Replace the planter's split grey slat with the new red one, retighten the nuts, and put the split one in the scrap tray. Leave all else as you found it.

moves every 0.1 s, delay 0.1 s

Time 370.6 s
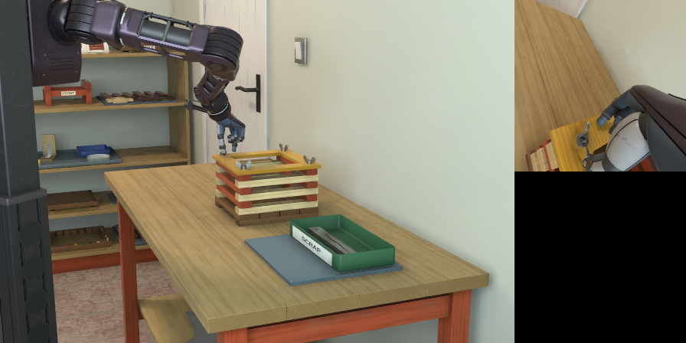C513 R483591728500600500558500581024t508514604i513565605m505536562r492534556l482532550e482517649

R490499508t505498501
R492499510t505499501
R495499511t506500500
R498500512t506502500
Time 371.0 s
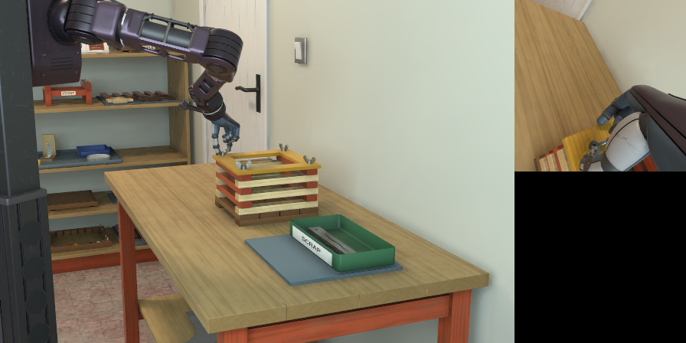C513 R479591731500600500558500582028t510510604i513565605m505536562r492534556l482532550e482519652

R501499512t505503500
R504499511t504505500
R506499510500500500500t503506500
R508500508500494500500t502507500
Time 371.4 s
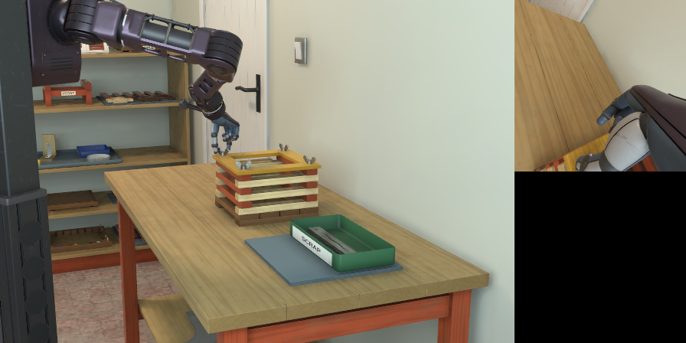C513 R480591735500600500558500582029t514509605i513565605m505536562r492534556l482532550e482519656

R508500506500487500500t501508500e502492502
R508500503500483500500t500508500
R508500500500482500500t498508500
R506500497500482500500
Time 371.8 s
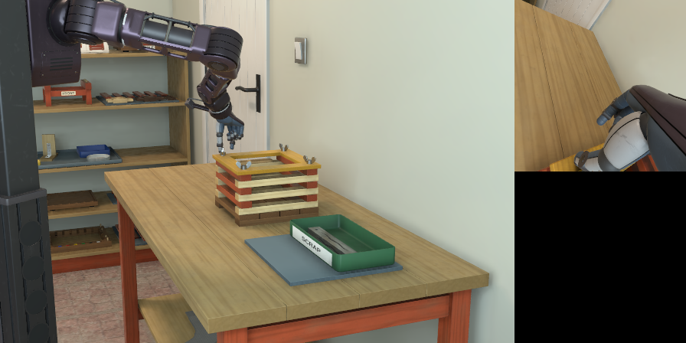C513 R483591737500600500546500589025t517513605i513565605m505536562r492534556l482532550e483517657

R505500493500482499500t496505499
R503500491500483499500t494502499
R501500489500482500500t493500499
R498501488500482500500t493497500
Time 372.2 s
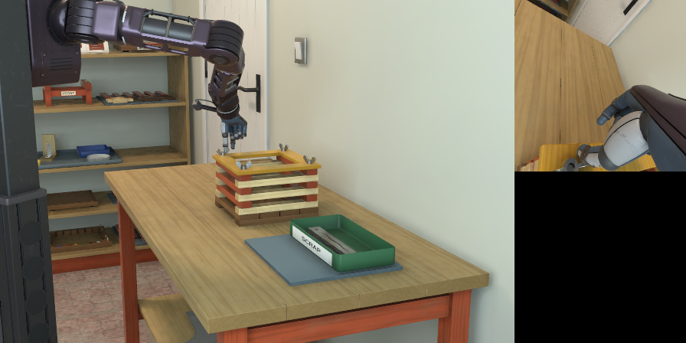C513 R484591736500600500525500597018t517520604i513565605m505536562r492534556l482532550e483514655

R495501487500482500500t493495500
R492501487499482500500t494493500
R489501488499482500500i500498500e501490500
R487501491500482500500t499493501e500498497
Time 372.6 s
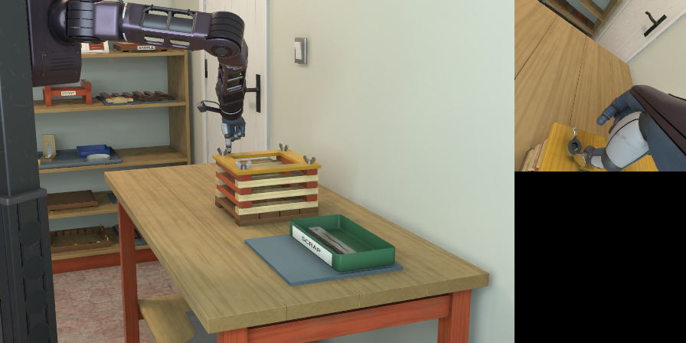C513 R483591732500600500501500600017t510521603i513565605m505536562r492534556l482532550e484508655

R486500493500482500500t503498501i500496500e499506493
R488500494500482500500t505504501i500496500m500500499r500500499e499508494
R490500495500483500500t506507500i501496500m500500497r500500497l500501498
R494499497500488500500t505508499i501495499l501500498
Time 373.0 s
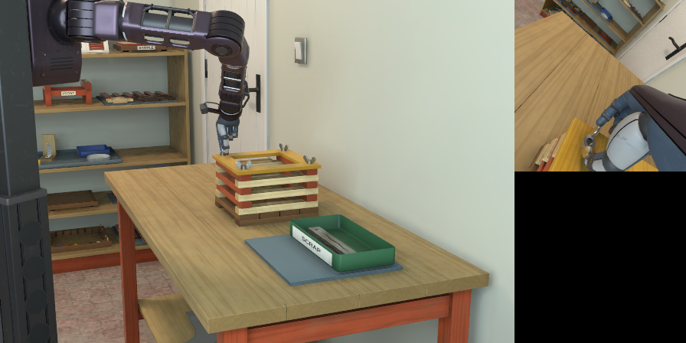C513 R479591729500600500478500598019t508517604i513561605m505536562r492534556l482532550e484509653

R498498497m500500497l501500498
R502497498t504506499i500496499m500500497r500500498l500500498
R503497498500502500500r500500498
R502498498500507500500m500500498r500500498
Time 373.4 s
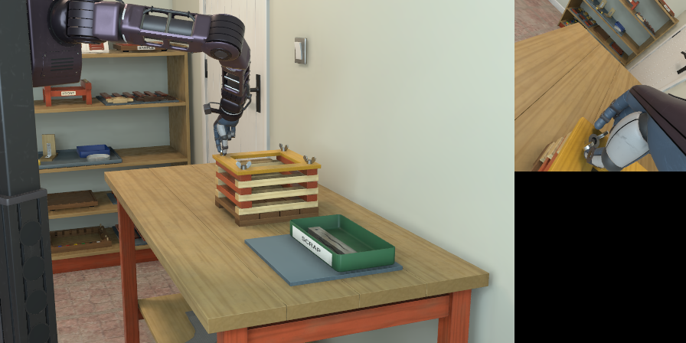C513 R479591728500600500468500595012t511522604i514557604m505536558r492534553l483533547e484510652

R500499499500514500500t502504500i500499500m500501498r500501498l500501499
R498500499500520500500t501502500e501492499
R497500500500523500500e499502492
R497500500500526500500m500500501
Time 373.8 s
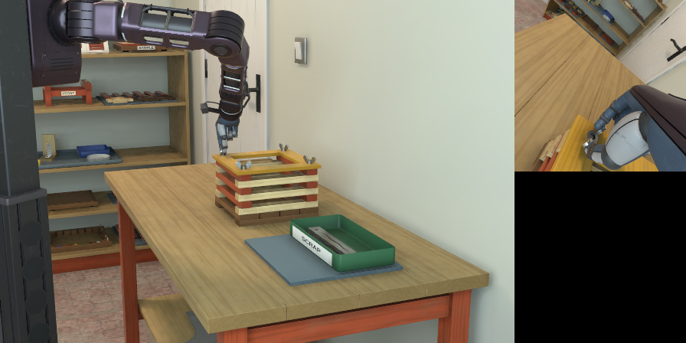C513 R480591727500600500482500598008t512525603i513556604m505537556r492535550l482534546e484508651

R498499500500531500500r500500501
R499499500500535500500t502502500
R500499501500538499500
R500499501501538499500t502502500i500498500
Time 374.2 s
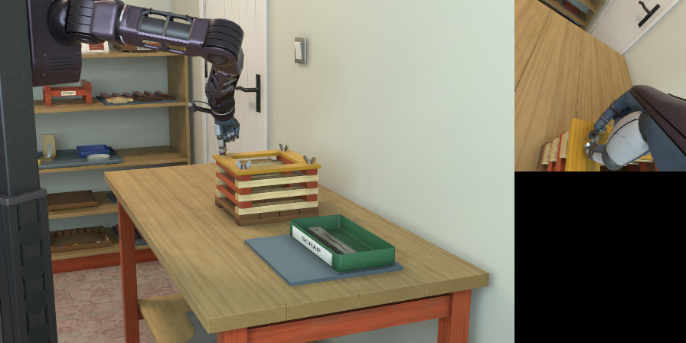C513 R479591727499600499520501598008t511526603i513555604m505537557r492535551l482534546e482514647

R499499501501538499500t502503500
R499499501500536500500t502503500r499500499
R499500501500532500500i500497500e499510516
R500500501500525500500m500500499
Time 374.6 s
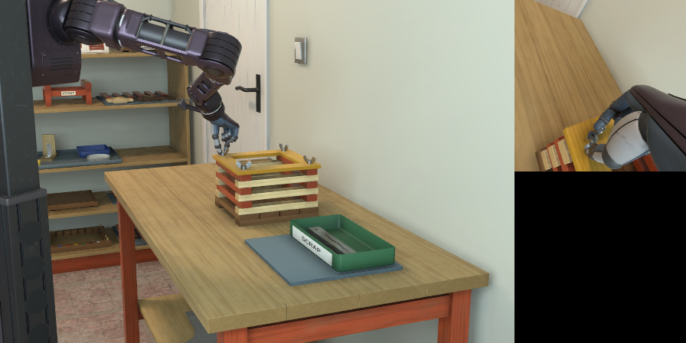C513 R479591727500600500564500577007t510526604i514555605m505537557r492535551l482534546e481521649

R499500500500515499500
R499499500500505500500t503502499
R499499500500496500500t503500500i499501500m500500502r500500501l500500501
R500497500500490500500t504496500i499504500m500499503r500499504
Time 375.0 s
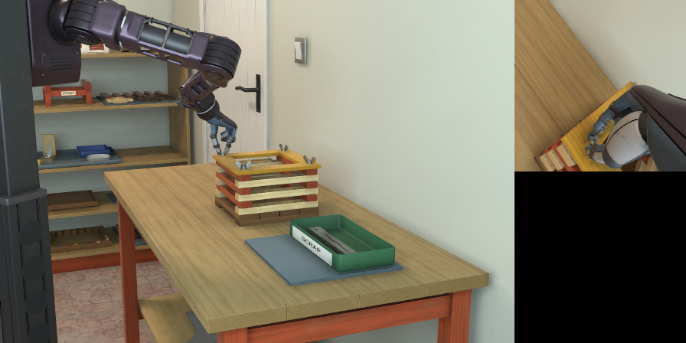C513 R479590728500600500580500560008t509525604i514554605m505537556r491535550l482534546e481523653

R499492500500486500500t504494501i499506500m500500503
R499488500500484500500r500499504l501498503
R498486500500485500500t502495500i499504500m500500502
R499487500500488500500t501498500i500501500m500500504
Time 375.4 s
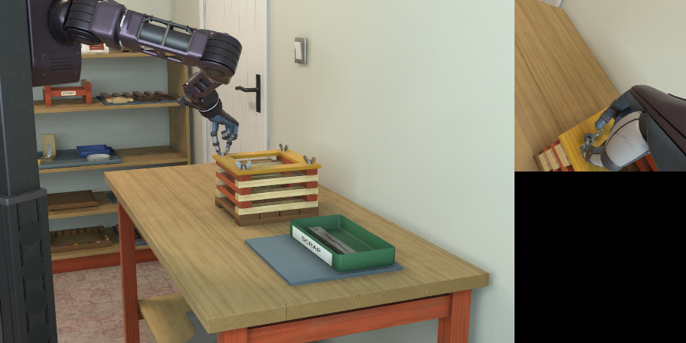C513 R479588728500600500569500572015t512520605i513559605m505537559r491534554l482533547e481520649

R499492500500493500500t500499500l500500501
R499497500t499501500i500499500m500500502
Rl500501501
hold
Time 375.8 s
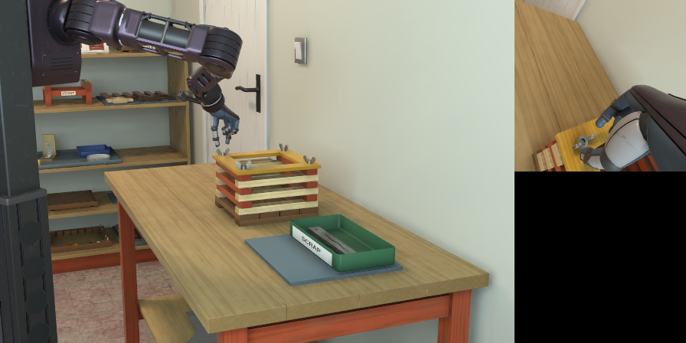C513 R479585727500600500560500580018t513518605i513560605m505537562r491533555l482532549e482517647

Rt500497500i500503500
R499494500t500485500i500515500
R499487500t500474500i500526500
R495481504500499500500t500474499i500525499
R490479510500497500500i500516498
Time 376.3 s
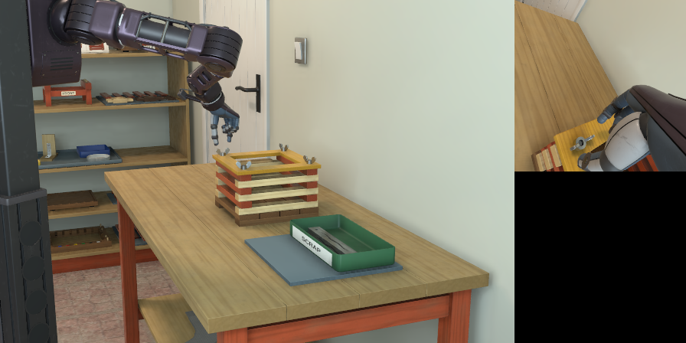C513 R479583728500600500561500580035t512507605i513573606m505537562r491533555l482533550e482517647

R484481517500495500500
R480484522500494500500e503495520
R478486524500493500500
R478487524500493500500
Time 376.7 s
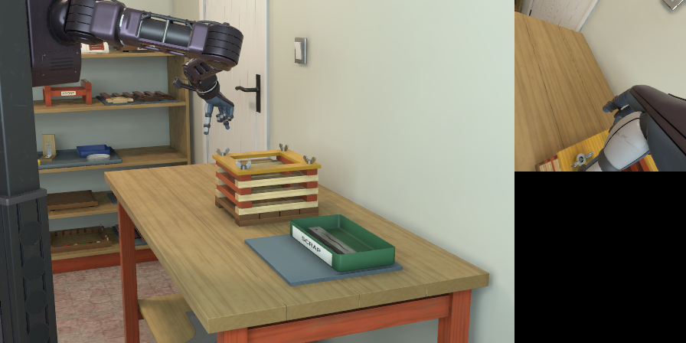C513 R475576733500600500556500583060t512490603i513589604m505537562r491533555l482533550e483515651

R478487524500493500500
R477487524500493500500
R480489521500494499500
R483491518500495500500
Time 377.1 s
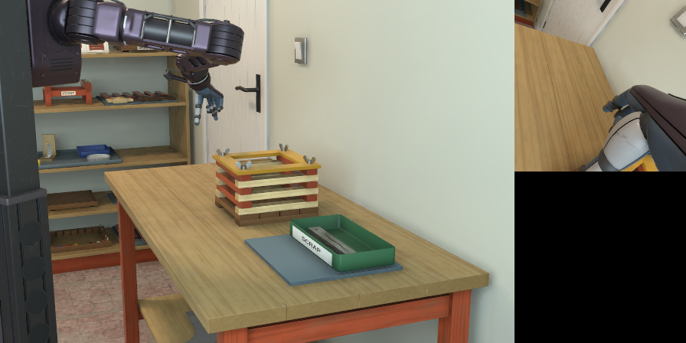C513 R467571742500600500548500588060t512490603i513589604m505537562r491533555l482533550e483514661

R490494511500497500500
R495497505
hold
hold
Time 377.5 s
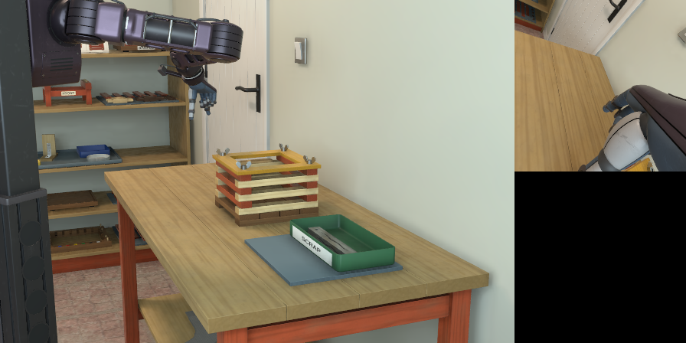C513 R463569747500600500544500590060t512490603i513589604m505537562r491533555l482533550e483514666

hold
hold
hold
hold
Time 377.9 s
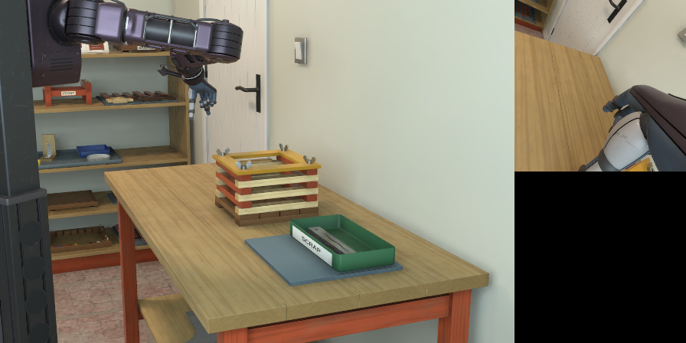C513 R463569747500600500544500590060t512490603i513589604m505537562r491533555l482533550e483514666

hold
hold
hold
hold
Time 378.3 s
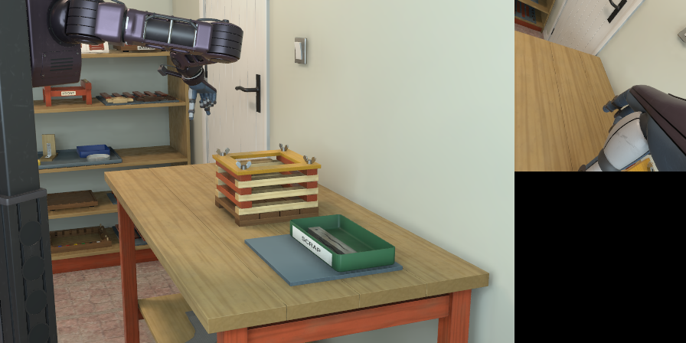C513 R463569747500600500544500590060t512490603i513589604m505537562r491533555l482533550e483514666

done
